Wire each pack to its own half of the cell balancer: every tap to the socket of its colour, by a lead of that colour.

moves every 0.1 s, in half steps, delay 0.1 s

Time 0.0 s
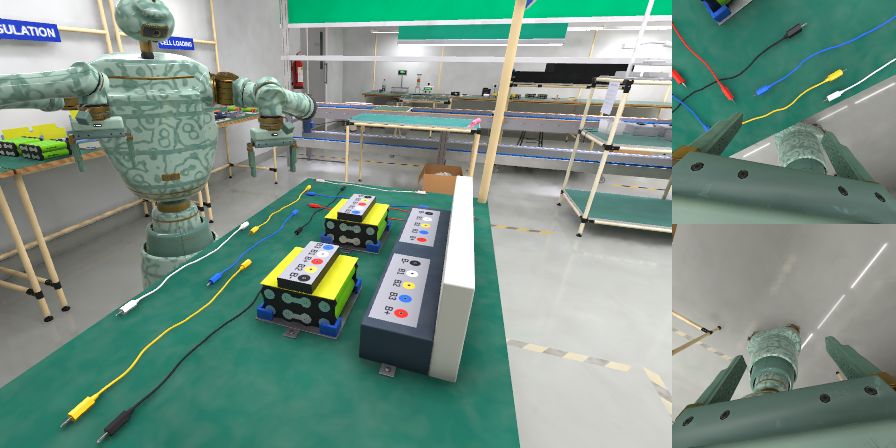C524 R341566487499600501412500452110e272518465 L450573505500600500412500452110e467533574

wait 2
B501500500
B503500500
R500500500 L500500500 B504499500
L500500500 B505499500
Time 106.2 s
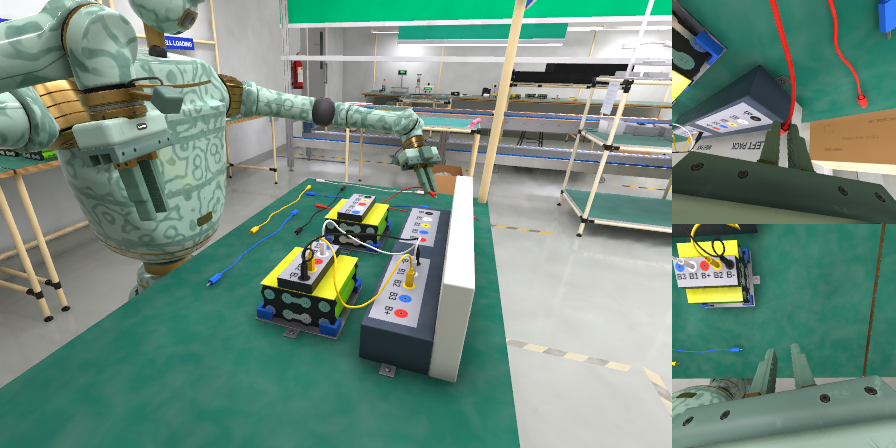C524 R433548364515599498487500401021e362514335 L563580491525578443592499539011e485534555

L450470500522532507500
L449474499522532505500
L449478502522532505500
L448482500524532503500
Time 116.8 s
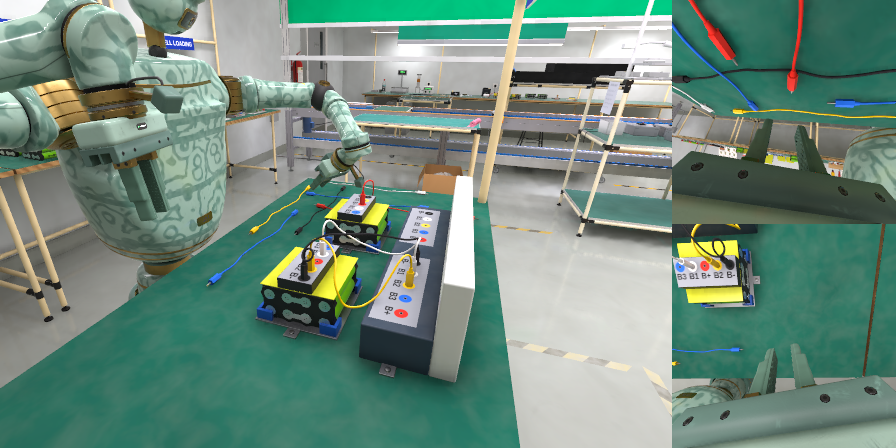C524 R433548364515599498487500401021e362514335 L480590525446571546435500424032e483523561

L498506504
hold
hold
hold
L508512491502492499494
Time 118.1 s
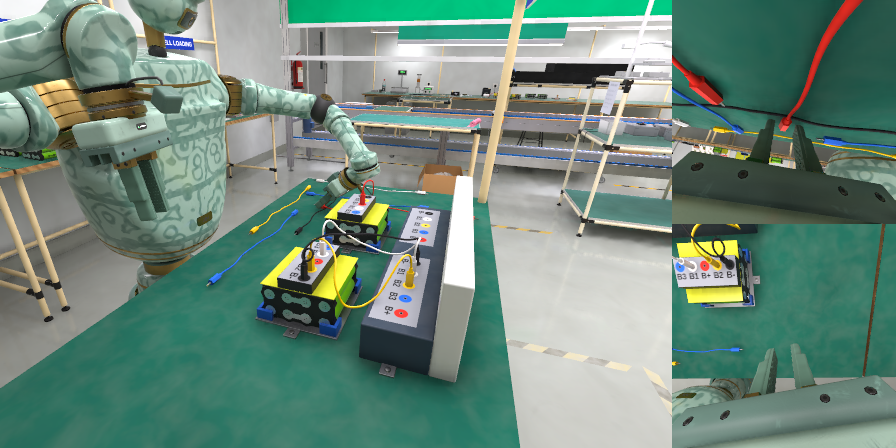C524 R433548364515599498487500401021e362514335 L484605523439571536449500414026e484533558

hold
L500502500500500500474
hold
hold
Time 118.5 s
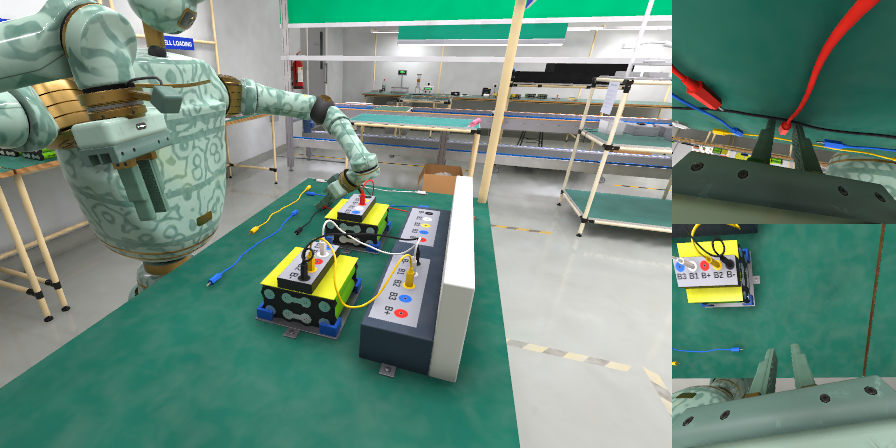C524 R433548364515599498487500401021e362514335 L484605523439571536449500414013e484534557

hold
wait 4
L499476498
L500448497500500497500
L504422489498498494500
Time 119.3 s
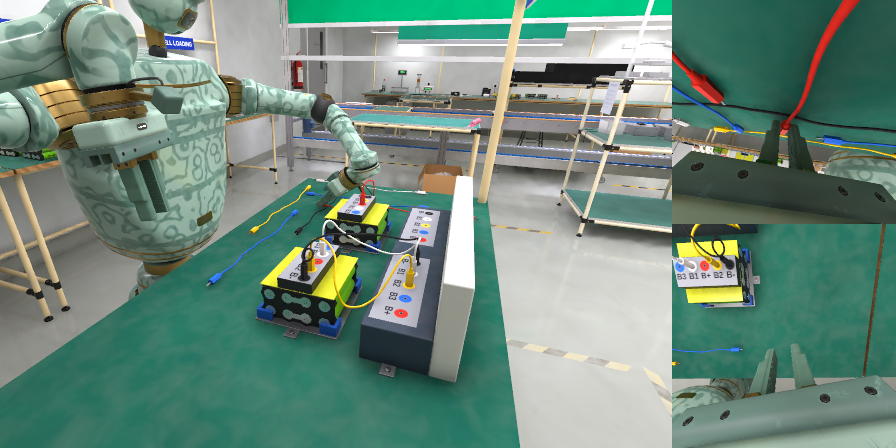C524 R433548364515599498487500401021e362514335 L484602522440571536449500414012e484532558

L507406478495494491500
L513406460491490484500e500448506
L519416445489488478500
L520434438486486475500
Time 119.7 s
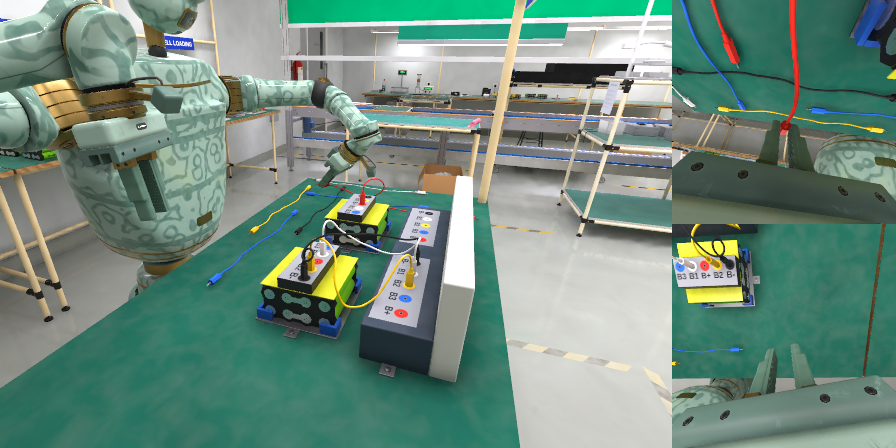C524 R433548364515599498487500401021e362514335 L486583516446579529453501412012e483521560

L522448434485484470500
L524460432485484470500
L524468430487484469500
L524474427488484468500
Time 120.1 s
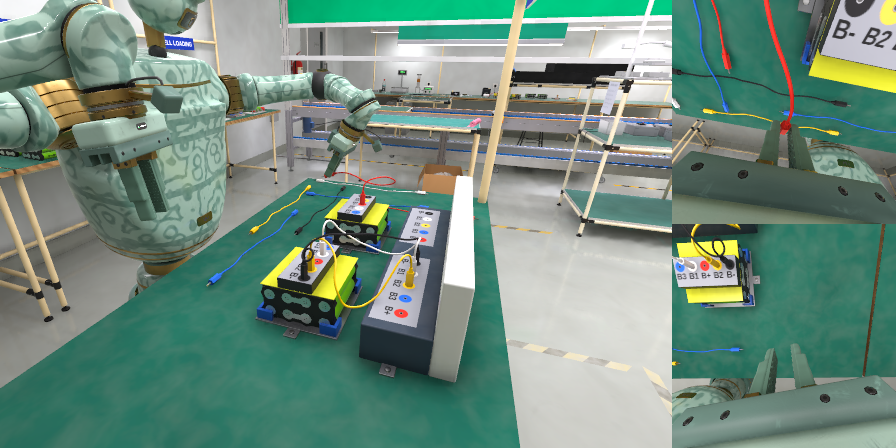C524 R433548364515599498487500401021e362514335 L491572501462591515464501407012e484514559

L526478425487484466500
L526482425488484468500
L527482424490484467500
L530484427493486467500
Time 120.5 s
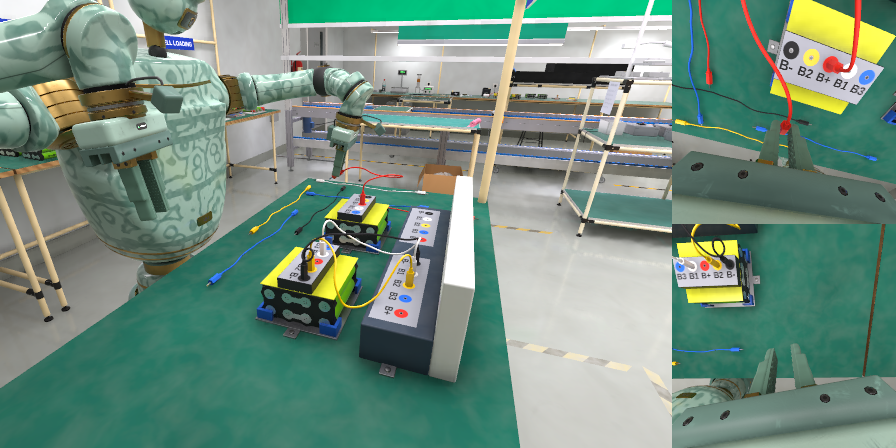C524 R433548364515599498487500401021e362514335 L497568484484599504476501403012e486511553

L533486427493486467500
L535486428493484464500
L538488428494484463500
L541488431496484464500e509496437
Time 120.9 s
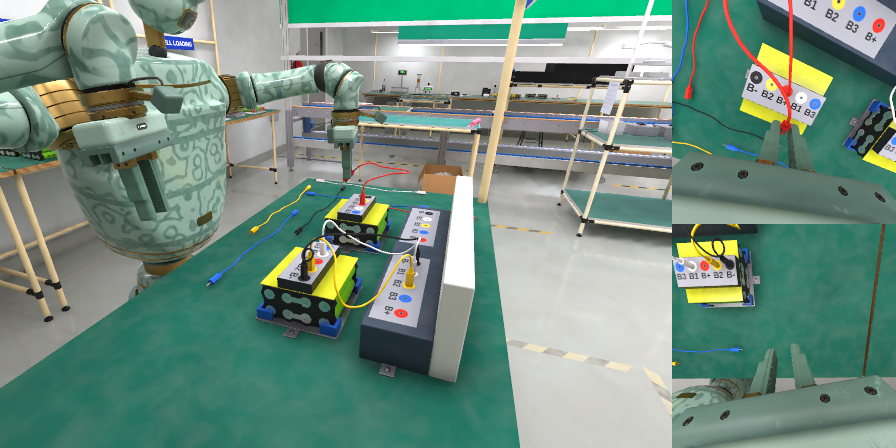C524 R433548364515599498487500401021e362514335 L504564468510600499487501401012e489507542

L545490433497484466500e507496434
L550492436497484466500
L554492440499484464500
L558494445501486465500
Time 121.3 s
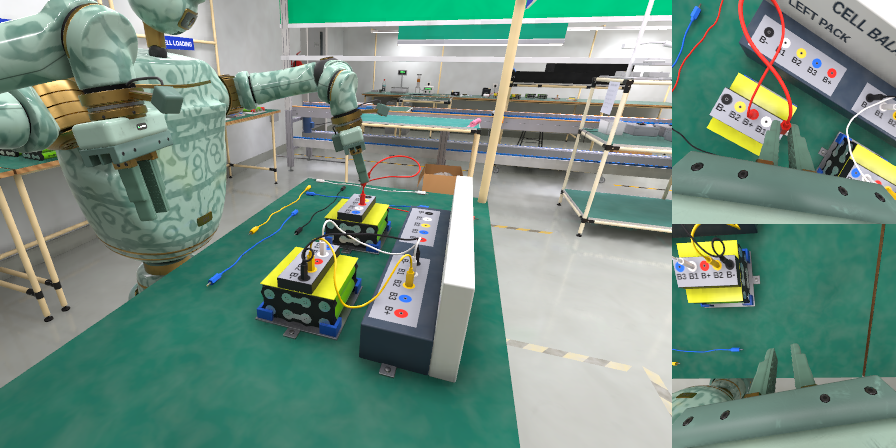C524 R433548364515599498487500401021e362514335 L515562454534594500500500400012e490506527

L564496448501486465500
L568500450503484463500
L575504452504484465500
L582514448504486468500
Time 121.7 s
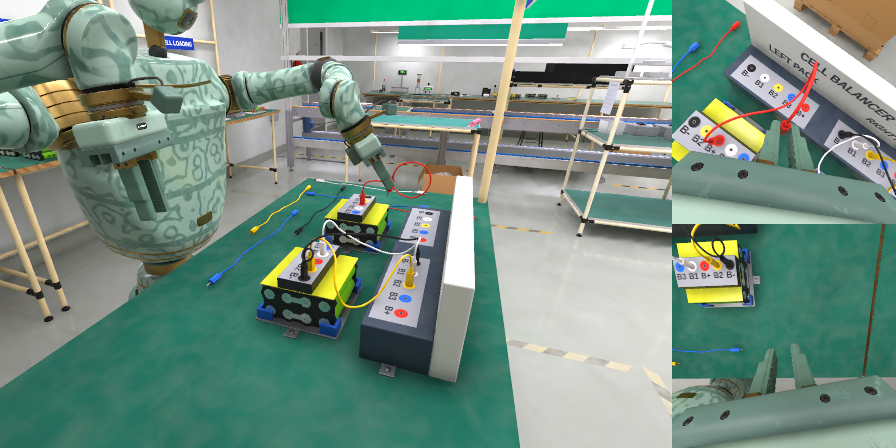C524 R433548364515599498487500401021e362514335 L529561442557582507512500401012e488506511

L582528451504490473500
L559548465503494482500
L533564483502496490500
L512562495
